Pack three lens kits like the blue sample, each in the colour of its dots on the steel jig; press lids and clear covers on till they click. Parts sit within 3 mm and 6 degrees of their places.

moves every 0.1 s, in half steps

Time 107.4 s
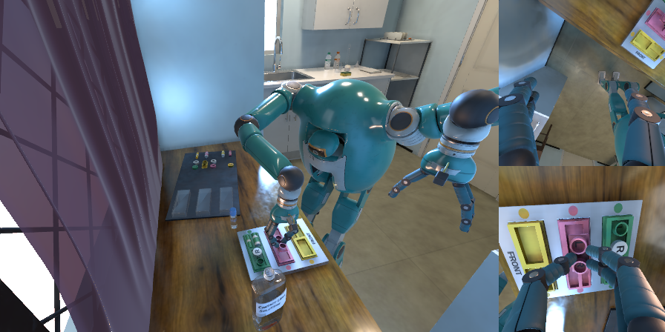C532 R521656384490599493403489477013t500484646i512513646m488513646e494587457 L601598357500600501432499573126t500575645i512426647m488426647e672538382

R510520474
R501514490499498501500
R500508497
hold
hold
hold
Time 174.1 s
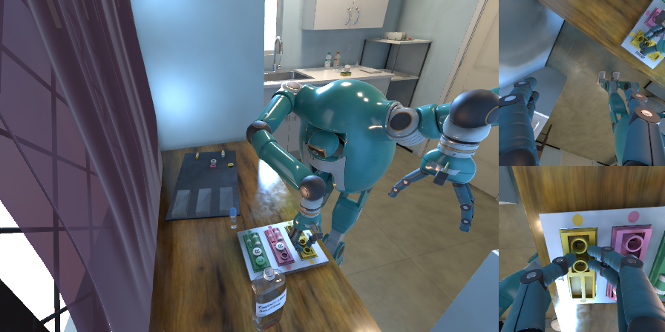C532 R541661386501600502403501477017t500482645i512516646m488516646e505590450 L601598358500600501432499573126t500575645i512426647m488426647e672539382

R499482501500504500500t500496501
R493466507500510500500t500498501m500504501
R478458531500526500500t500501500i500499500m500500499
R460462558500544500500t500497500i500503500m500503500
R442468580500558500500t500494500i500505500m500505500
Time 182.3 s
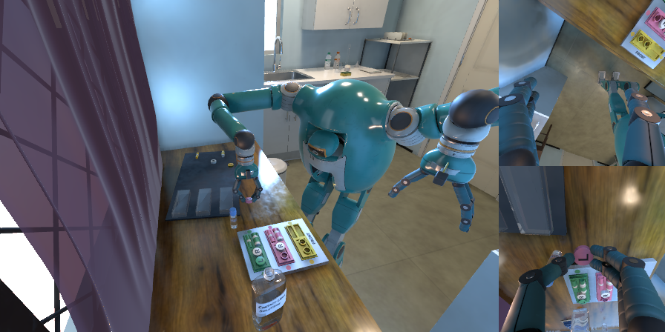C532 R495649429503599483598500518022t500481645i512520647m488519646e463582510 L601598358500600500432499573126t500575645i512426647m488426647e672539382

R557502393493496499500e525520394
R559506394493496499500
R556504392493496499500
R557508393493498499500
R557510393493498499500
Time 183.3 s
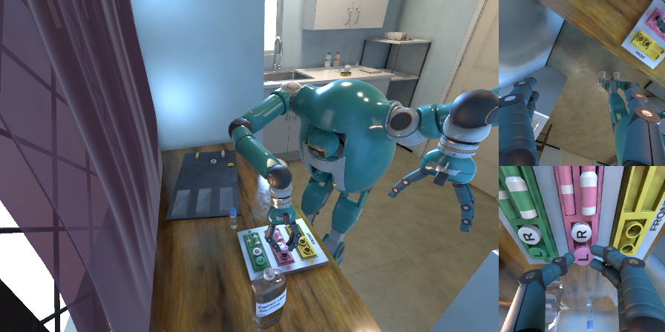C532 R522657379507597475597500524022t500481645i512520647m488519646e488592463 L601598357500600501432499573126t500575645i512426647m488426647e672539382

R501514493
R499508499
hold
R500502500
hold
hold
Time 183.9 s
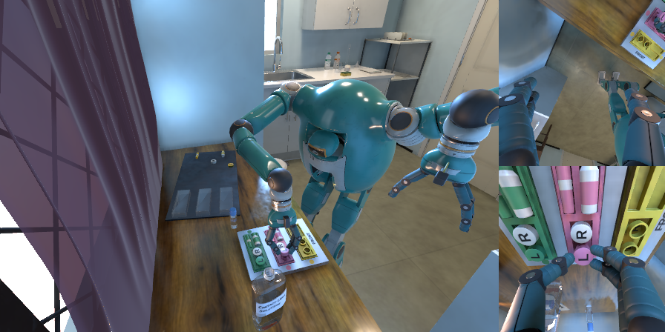C532 R522658379507596474597500524022t500481645i512520647m488519646e489593462 L601598358500600501432499573126t500575645i512426647m488426647e672539382

R499506499500496500500
R499512499501492499500
R500510497
R501504493503498500500
R502500491514500505500
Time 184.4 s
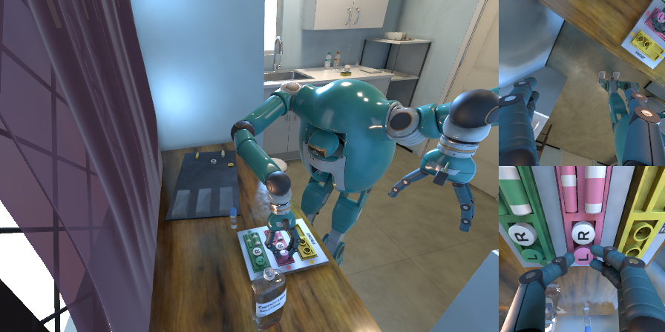C532 R522660378508597478596499527022t500481645i512520647m488519646e491594461 L601598358500600501432499573126t500575645i512426647m488426647e672539382

R502500491527500508500
R502502491535500509500
R502504494535500509500
R503504500522500506500
R501504501
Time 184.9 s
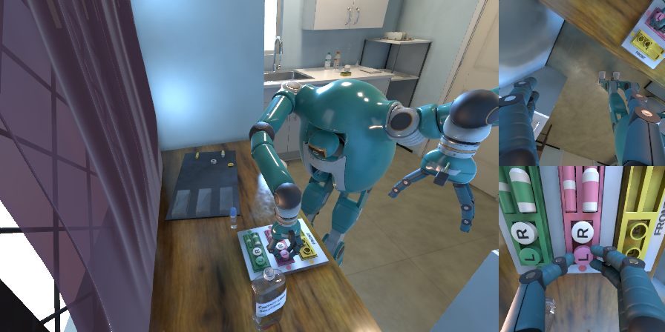C532 R523661378502600503596497527022t500481645i512520647m488519646e508591449 L601598357500600501432499573126t500575645i512426647m488426647e672539382

hold
hold
hold
R497502500
Rt500508497i500493498m500495499
Rt500502499i500498499m500498499
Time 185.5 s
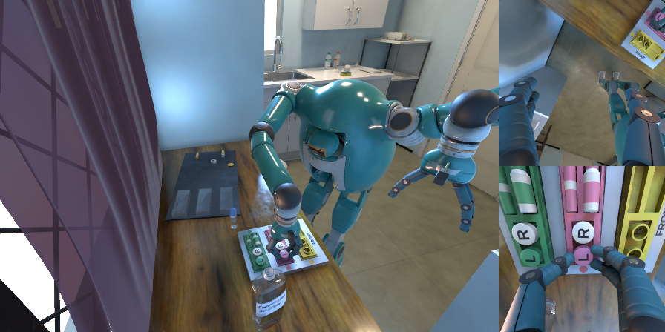C532 R523661378502600503596497527022t500481645i512520647m488519647e508591449 L601598358500600501432499573126t500575645i512426647m488426647e672539382

R500502500t500499500i500501500m500501500
Rt500498500i500502500m500502500
Rt500496500i500503500m500503500
Ri500503500m500503500
R500502500
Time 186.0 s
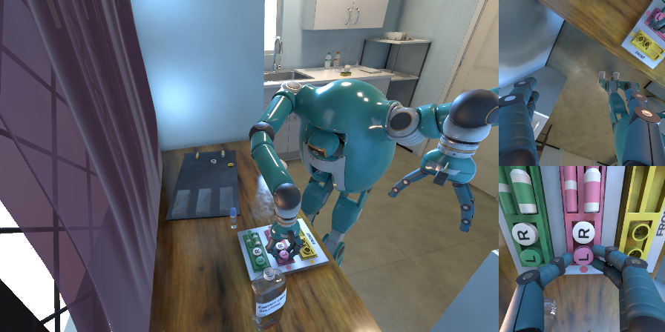C532 R523662378502600503596497527027t500478645i512523647m488522647e508591449 L601598358500600501432499573126t500575645i512426647m488426647e672539382

Ri500503500
R500500500m500502500
R500490500499500501500
R500478500497500503500i500502500
R500480500t500499500i500499500m500499500
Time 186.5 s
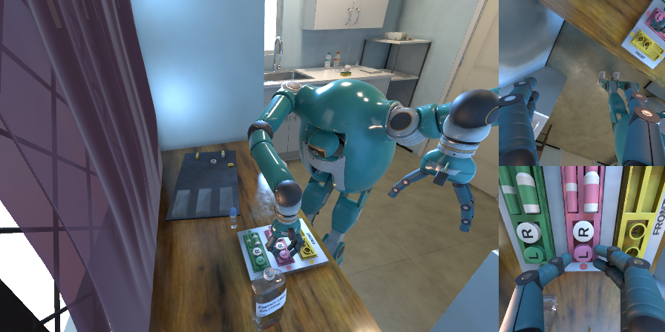C532 R523659378501600501596499527032t500476645i512526647m488524647e507590449 L601598358500600501432499573126t500575645i512426647m488426647e672539382

R500490500m500499500
Ri500498500
hold
hold
R483500495
R465500491
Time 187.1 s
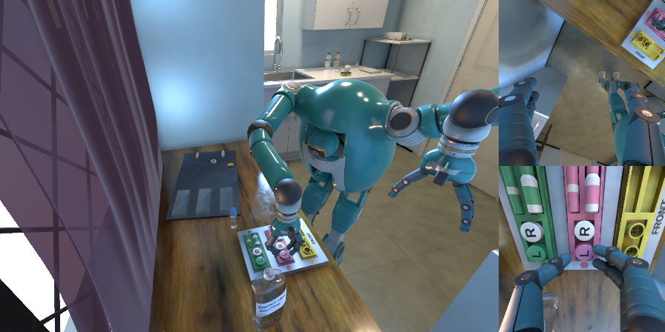C532 R522658378501600501596499527031t500476645i512524647m488524647e507589449 L601598358500600501432499573126t500575645i512426647m488426647e672539382

R474502493
R490508496
R499516499
R500520500
R500522500
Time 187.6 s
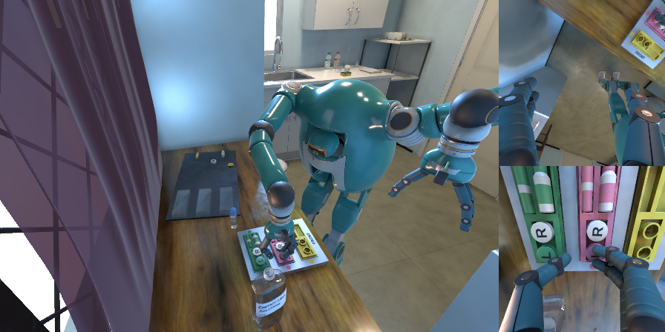C532 R518660376501600501596498527030t500476645i512523646m488523646e508590449 L601598358500600500432499573126t500575645i512426647m488426647e672539382

R497522500
R497506500m500502501
R500492500
R514488505
R530490508i500501501m500501501
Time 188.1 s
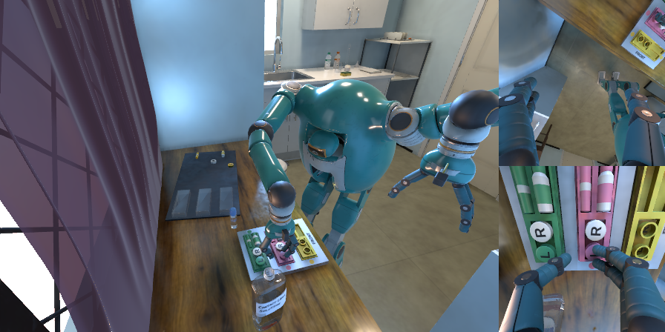C532 R519659377501600502596498527031t500476645i512524647m488524646e507589449 L601598357500600501432499573126t500575645i512426647m488426647e672539382

R525496508
R512500505
Ri500499499
R501500499
Rm500499499
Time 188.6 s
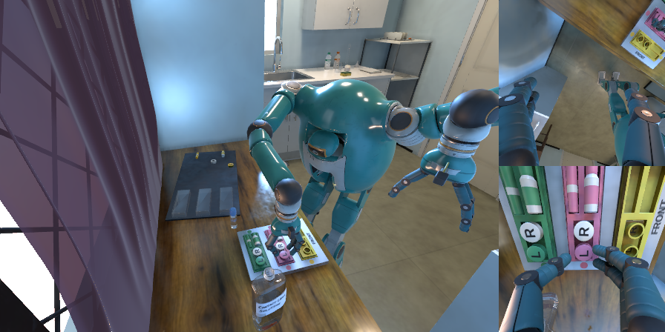C532 R523658378501600501596499527031t500476645i512523646m488524647e506589449 L601598358500600501432499573126t500575645i512426647m488426647e672539382

hold
R500498503
R495484512
R489470528500502500500t500499500i500501500m500501500
R478466558500504500500
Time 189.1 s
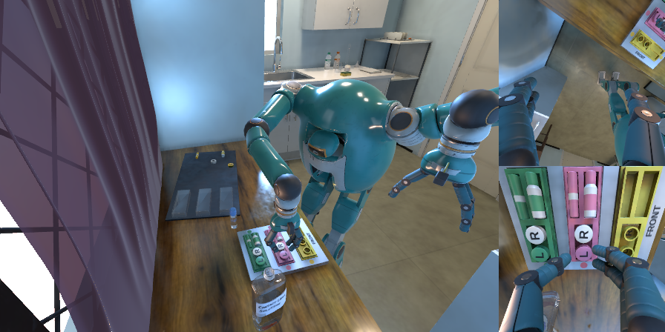C532 R522654380500600501596499527031t500475645i512523646m488523646e502587452 L601598357500600501432499573126t500575645i512426647m488426647e672539382

R467470588500504500500
R461478607500504500500
R460482614501504499500
R459486616501504499500
R457488615503506500500
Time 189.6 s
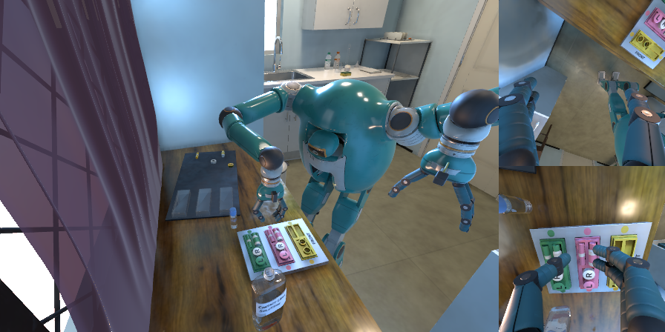C532 R511648408499600500597501523032t500475645i512524646m488524646e477584474 L601598358499600501432499573126t500575645i512426647m488426647e672539382

R459492616503506500500e441484600
R459494616e448482607
R459496616501504499500e457484612
R457496615501506499500
R457498615
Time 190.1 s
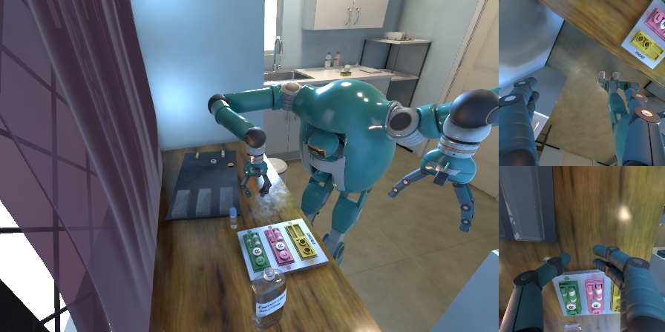C532 R500646439499600500598501518032t500475645i512524646m488524646e464579505 L601598358499600501432499573126t500575645i512426647m488426647e672539382

R459496616503504500500
R459498616503504500500
R460500614503504500500
R459502613500506500500
R459502613500506500500
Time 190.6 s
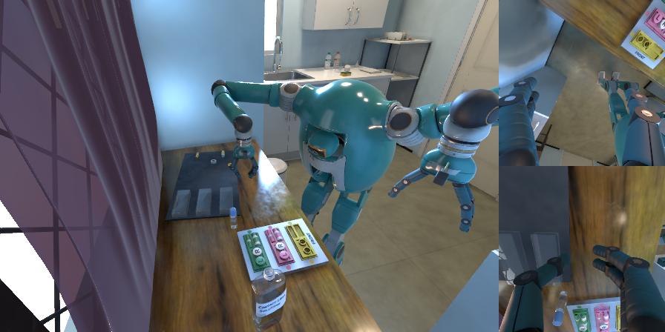C532 R488646471499600500599501514032t500475645i512524646m488524646e465572541 L601598358499600501432499573126t500575645i512426647m488426647e672539382

R459504616
R460504614501504499500
R459506613501506499500
R459508613
R459512613501504501500
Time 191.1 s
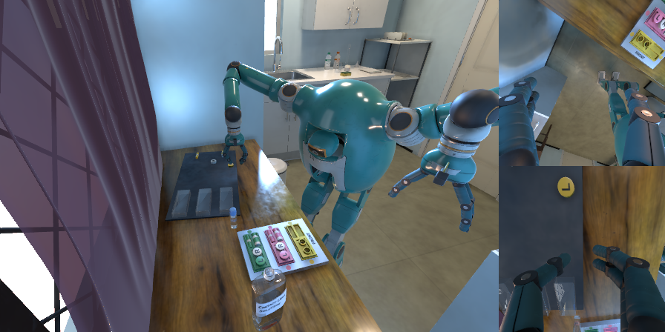C532 R477647504500600501599500511032t500475645i512524646m488524646e483556570 L601598358500600501432499573126t500575645i512426647m488426647e672539382

R460516609501506501500
R466522593e549466532
R473524572500502500500e531484522
R485524541
R495524514
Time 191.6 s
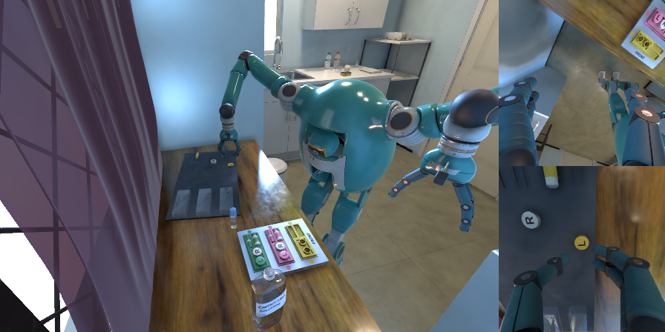C532 R469653526499600501600500508032t500475645i512524646m488524646e495547578 L601598358500600501432499573126t500575645i512426647m488426647e672539382

R499518501
hold
R500502500
hold
hold
hold
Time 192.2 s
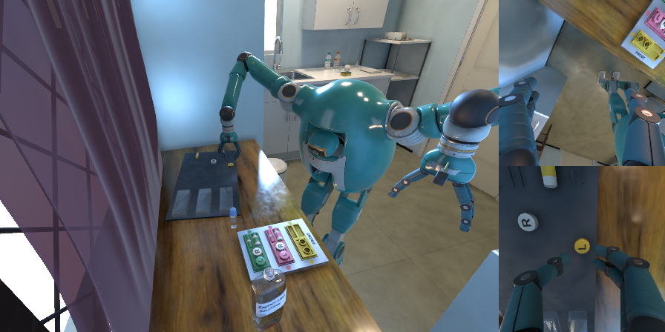C532 R469656526499600501600500508032t500475645i512524646m488524646e493548577 L601598358500600501432499573126t500575645i512426647m488426647e672539382

R500510500
R500522500
R500532500
R500536500
R500534500
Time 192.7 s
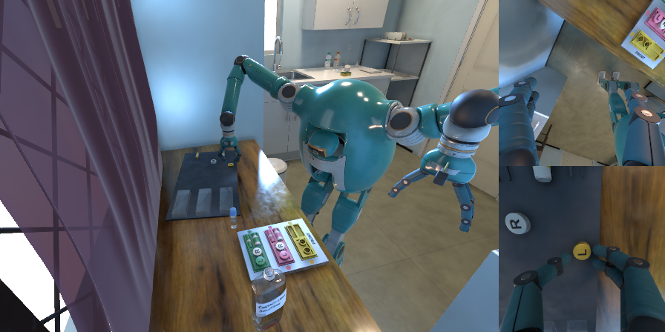C532 R469663526499600501600500508032t500475645i512524646m488524646e490551576 L601598358500600501432499573126t500575645i512426647m488426647e672539382

R500530500
R500522500
R500512500t500504500i500497500m500497500
R500504500t500505500i500496500m500496500
hold
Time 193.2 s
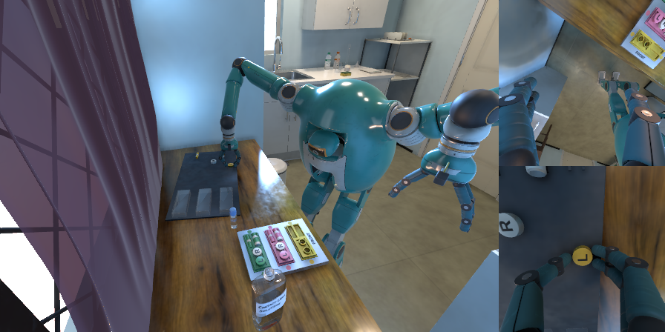C532 R469666526499600501600501508029t500476646i512522646m488523647e487554574 L601598358500600501432499573126t500575645i512426647m488426647e672539382

Rt500505500i500496500m500495500
Rt500506500i500496500
Ri500496501m500495500
Rt500502499i500501500m500494500
Rm500495500
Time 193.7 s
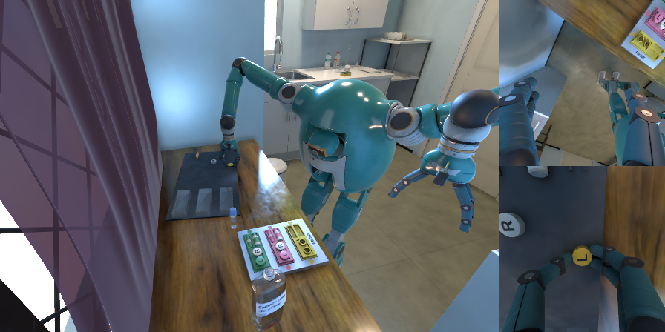C532 R469666526499600501600501508025t500477646i512519647m488519647e487554574 L601598358500600501432499573126t500575645i512426647m488426647e672539382

R503506500t500505498i500497499m500499499
Rt500510498i500494499m500497499
Rt500513496i500492498m500495498
Rt500513496i500492498m500493498
R503502500
R503480500m500493498
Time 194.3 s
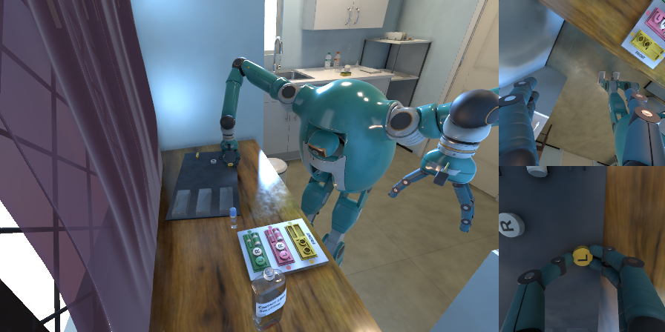C532 R469666526499600501600501508022t500479645i512519646m488518646e487554574 L601598358500600501432499573126t500575645i512426647m488426647e672539382

R503456497
R504448480
R513454455497500500500t500510497i500491497
R519464421496498499500
R528474393494496498500
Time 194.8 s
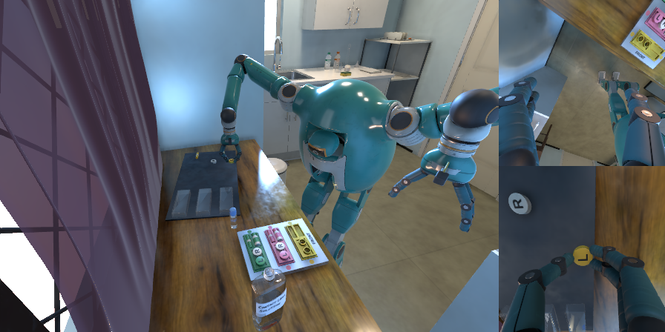C532 R471655516499600499600501508022t500480646i512519647m488518646e488552574 L601598358500600501432499573126t500575645i512426647m488426647e672539382

R532480379493496499500
R535484376493496499500
R538488376493496499500e434554420
R541492379494496500500
R544492378494496500500
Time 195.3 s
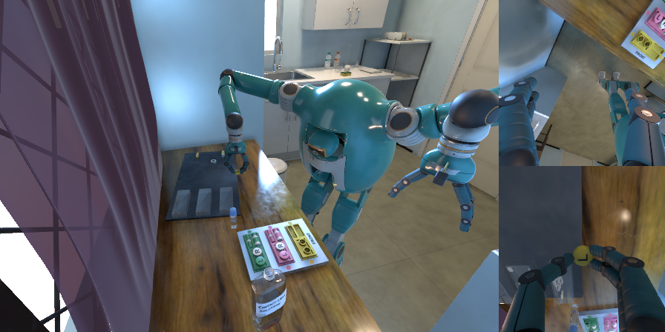C532 R481651482499600493599501512022t500480646i512519647m488518646e471566555 L601598358500600501432499573126t500575645i512426647m488426647e672539382

R548494379493496499500
R549496381491496498500e466544384
R552496383491496498500e478534377
R557498385493496499500
R558500386493496499500
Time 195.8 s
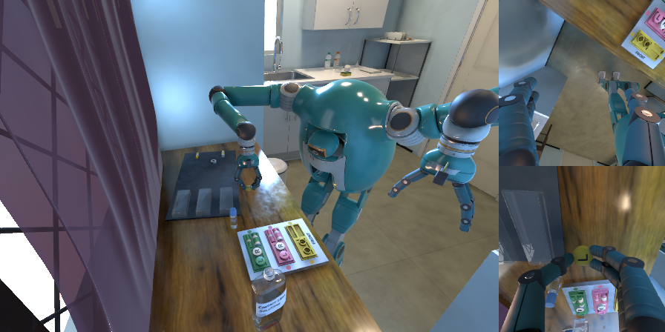C532 R496649449501599487599501515022t500480646i512519647m488518646e462578523 L601598358500600500432499573126t500575645i512426647m488426647e672539382

R563500387493496499500
R567502388493496499500
R570502391493496499500e531520383
R572504395493496499500e540514388
R574506395493496499500e549516394
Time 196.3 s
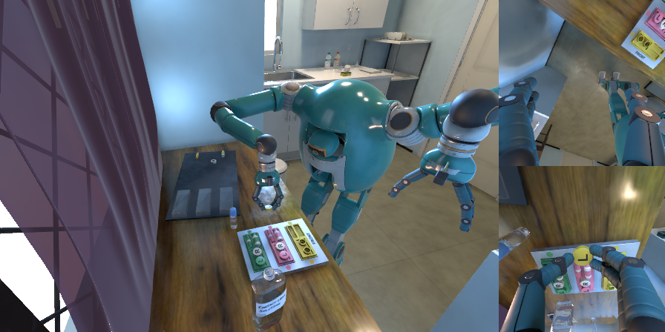C532 R514650418503598481598501519022t500480646i512519647m488518646e469585489 L601598358500600500432500573126t500575645i512426647m488426647e672539382

R577510398491496498500e555520399
R579510399491496498500e562518406
R579514402493496499500e570518412
R574516411493496499500i500490497e572516425
R563522425493498499500e566518441
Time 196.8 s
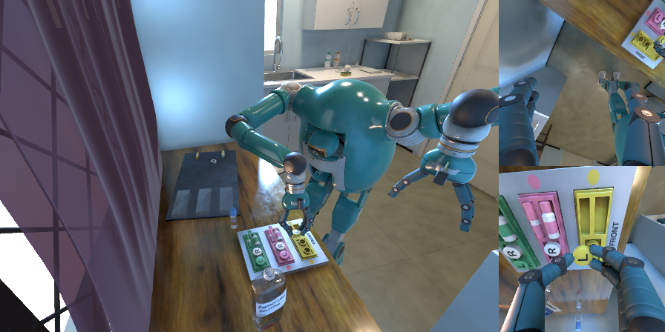C532 R536653390506597476597500523022t500480646i512519647m488518646e487590464 L601598358500600500432499573126t500575645i512426647m488426647e672539382

R540524452
R517524478496498499500
R504516493
R500508497
R500502500
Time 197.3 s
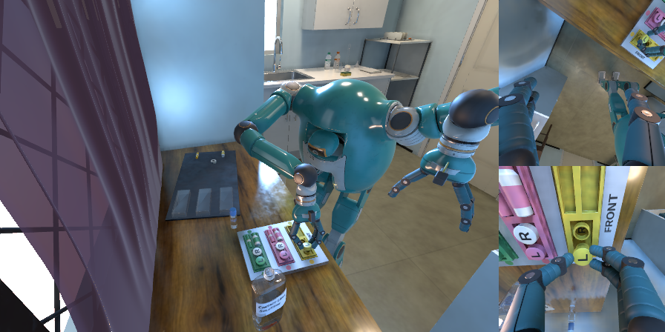C532 R542658383506596474597500523022t500480646i512519647m488518646e494593459 L601598358500600501432499573126t500575645i512426647m488426647e672539382

hold
hold
hold
R499508499503500500500
R499514499504498498500
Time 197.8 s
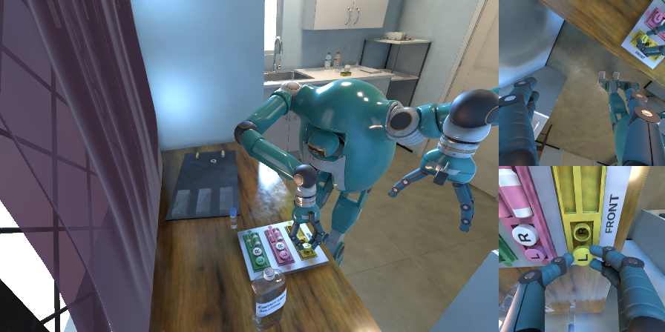C532 R541659383507597475597500524022t500480646i512519647m488518646e494594459 L601598358500600501432499573126t500575645i512426647m488426647e672539382

R501510496
R501502493503500500500
R502500491514500505500
R502502491527500508500
R504504493535500509500
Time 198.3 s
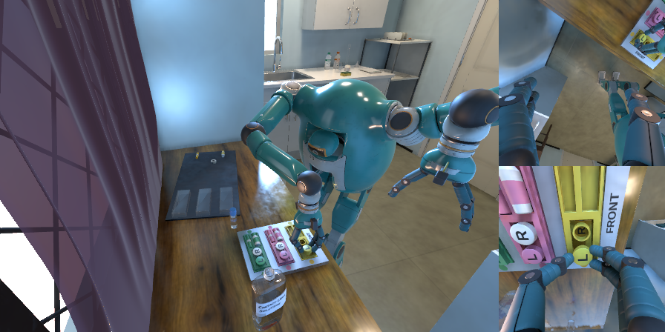C532 R542661382504599490597499524022t500480646i512519647m488518646e501593454 L601598358500600500432499573126t500575645i512426647m488426647e672539382

R504504496533500508500
R501504499520500504500
R499504501506500502500
hold
Rt500509497i500489496
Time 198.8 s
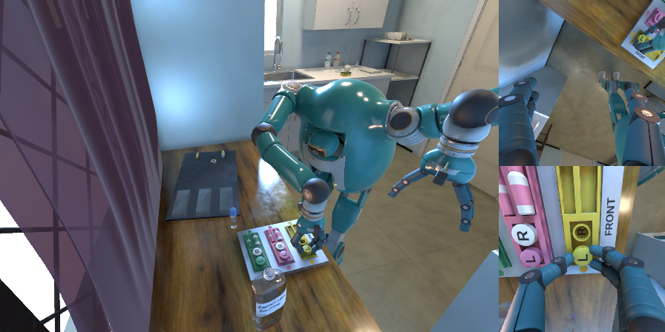C532 R542661382501600502597498524022t500480646i512519647m488518646e510592448 L601598358500600501432499573126t500575645i512426647m488426647e672539382

hold
hold
hold
R500504500t500507498i500492497m500495498
Rt500502499i500497499m500498499
Rt500499500i500501500m500501500
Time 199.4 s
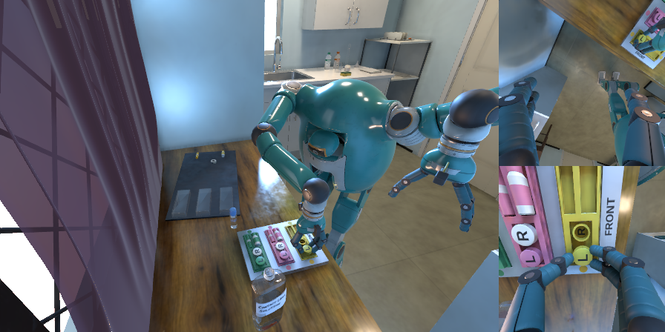C532 R542661382501600502597499524023t500479645i512519647m488519646e510592448 L601598358500600501432499573126t500575645i512426647m488426647e672539382

Rt500498500i500502500m500502500
Rt500496500i500503500m500503500
Rm500503500
Ri500502500
Ri500502500
R500500500
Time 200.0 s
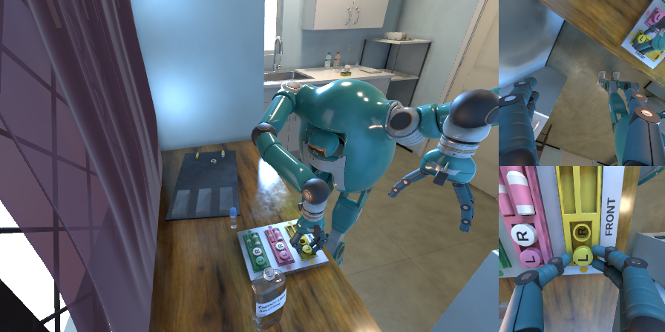C532 R542662382501600502597498524029t500476645i512522646m488522646e510592448 L601598358500600501432499573126t500575645i512426647m488426647e672539382

R500490500499500501500
R500478500
R500480500499500501500
R500490500
hold
